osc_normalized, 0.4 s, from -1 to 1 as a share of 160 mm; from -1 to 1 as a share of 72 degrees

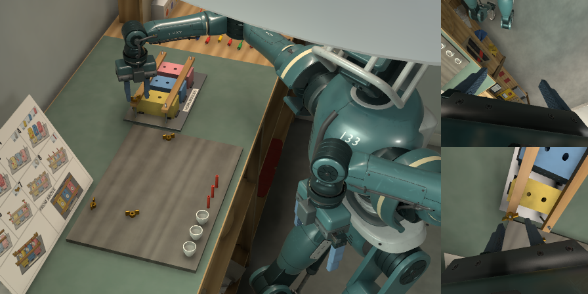R 384 -597 104, 0 0 -100, -99 13 0, 43. L 323 263 345, 0 0 -100, 0 100 0, 110. Base. Camera 879 947 1336, -34 -67 -66, -91 42 4

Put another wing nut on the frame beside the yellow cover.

[0.127, 0.315, 0.041, 0.000, -0.001, -0.011, 0.13, 0.000, 0.000, 0.000, 0.000, 0.000, 0.000, -1.00, 0.000, 0.000, 0.000]
